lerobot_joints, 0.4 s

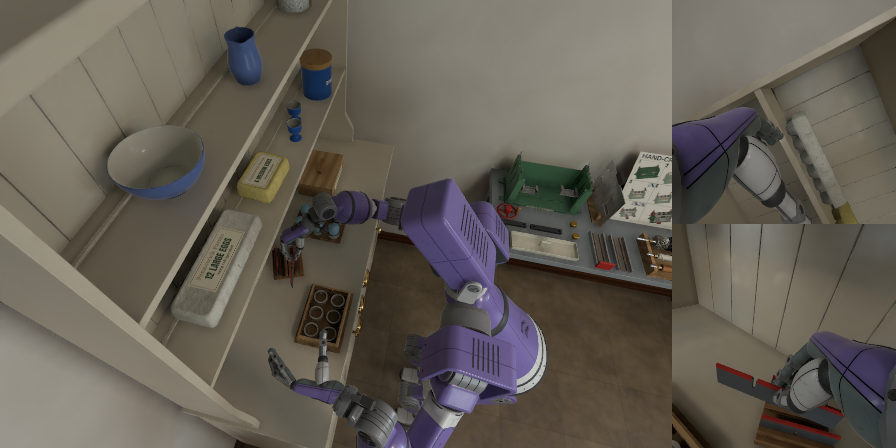R joints 77 35 -35 95 60 -73 26, 600 -111 108, -4 36 -93, 96 28 7, 0, tips 16 41 124, 24 54 125, 6 53 125, -10 40 59. L joints 41 43 35 141 68 -68 109, 439 258 394, 54 -84 11, -84 -53 12, 96, tips 15 12 123, 21 -106 124, 4 -106 125, -13 -107 122. Torso joints 426. Base. Camera 294 497 1197, 14 -58 -80, -97 -24 0
{"right_j1.pos": 76.9, "right_j2.pos": 34.9, "right_j3.pos": -35.1, "right_j4.pos": 94.9, "right_j5.pos": 60.0, "right_j6.pos": -72.5, "right_j7.pos": 26.4, "right_grip.pos": 0, "right_thumb_x.pos": 15.5, "right_thumb_y.pos": 40.6, "right_thumb_z.pos": 124.2, "right_index_x.pos": 24.1, "right_index_y.pos": 54.0, "right_index_z.pos": 125.4, "right_middle_x.pos": 5.7, "right_middle_y.pos": 52.8, "right_middle_z.pos": 125.3, "right_ring_x.pos": -10.1, "right_ring_y.pos": 40.4, "right_ring_z.pos": 58.8, "left_j1.pos": 41.1, "left_j2.pos": 42.9, "left_j3.pos": 35.3, "left_j4.pos": 141.1, "left_j5.pos": 68.0, "left_j6.pos": -67.8, "left_j7.pos": 108.7, "left_grip.pos": 100, "left_thumb_x.pos": 15.0, "left_thumb_y.pos": 12.0, "left_thumb_z.pos": 123.1, "left_index_x.pos": 21.1, "left_index_y.pos": -105.6, "left_index_z.pos": 124.2, "left_middle_x.pos": 4.0, "left_middle_y.pos": -106.2, "left_middle_z.pos": 125.3, "left_ring_x.pos": -12.6, "left_ring_y.pos": -106.9, "left_ring_z.pos": 121.5, "t1.pos": 425.9, "forward.pos": 0.0, "left.pos": 0.0, "turn_left.pos": 0.0}

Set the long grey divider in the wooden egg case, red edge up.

{"right_j1.pos": 72.0, "right_j2.pos": 32.4, "right_j3.pos": -39.8, "right_j4.pos": 117.3, "right_j5.pos": 42.5, "right_j6.pos": -82.8, "right_j7.pos": 53.4, "right_grip.pos": 0, "right_thumb_x.pos": 16.9, "right_thumb_y.pos": 57.3, "right_thumb_z.pos": 117.9, "right_index_x.pos": 22.2, "right_index_y.pos": 45.7, "right_index_z.pos": 122.3, "right_middle_x.pos": 5.0, "right_middle_y.pos": 44.4, "right_middle_z.pos": 120.7, "right_ring_x.pos": -10.2, "right_ring_y.pos": 41.3, "right_ring_z.pos": 56.8, "left_j1.pos": 41.1, "left_j2.pos": 42.9, "left_j3.pos": 35.3, "left_j4.pos": 141.1, "left_j5.pos": 68.0, "left_j6.pos": -67.9, "left_j7.pos": 108.7, "left_grip.pos": 100, "left_thumb_x.pos": 15.0, "left_thumb_y.pos": 12.0, "left_thumb_z.pos": 123.1, "left_index_x.pos": 21.1, "left_index_y.pos": -105.6, "left_index_z.pos": 124.2, "left_middle_x.pos": 4.0, "left_middle_y.pos": -106.2, "left_middle_z.pos": 125.3, "left_ring_x.pos": -12.6, "left_ring_y.pos": -106.9, "left_ring_z.pos": 121.5, "t1.pos": 425.8, "forward.pos": -0.1, "left.pos": -0.2, "turn_left.pos": 0.0}
